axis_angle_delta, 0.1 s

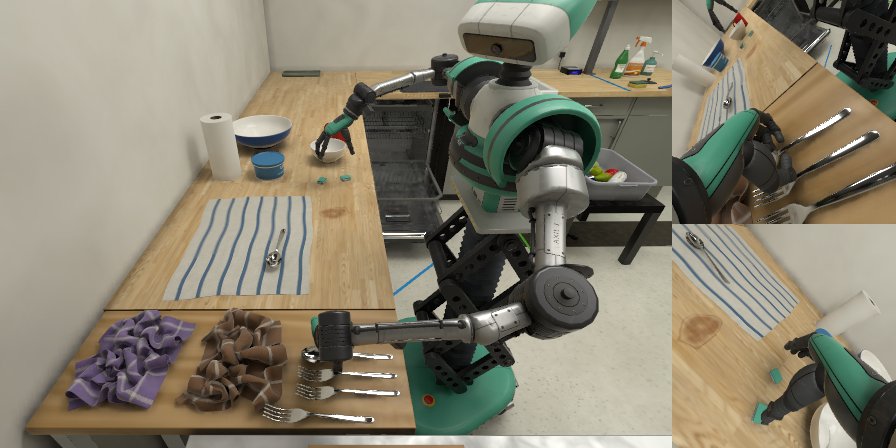R 422 -321 1041, -1 0 -100, 96 27 -1, 96, tips 15 -12 123, 21 106 124, 4 106 125, -13 107 122, -28 104 102. L 409 410 921, 7 0 -100, -1 100 0, 10, tips 18 -29 106, 18 -65 108, 6 -43 74, -10 -40 66, -21 -39 60. Base. Camera 397 856 1557, 2 -82 -57, -100 -2 -1

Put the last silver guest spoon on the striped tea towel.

right position: 0.0 0.0 0.0
left position: 0.0 0.0 -0.5; gripper: 1.0; thumb: 0.0 0.0 0.0; index: 0.0 0.0 0.0; middle: 0.0 0.0 -0.1; ring: 0.0 0.0 0.0; little: 0.0 0.0 0.0
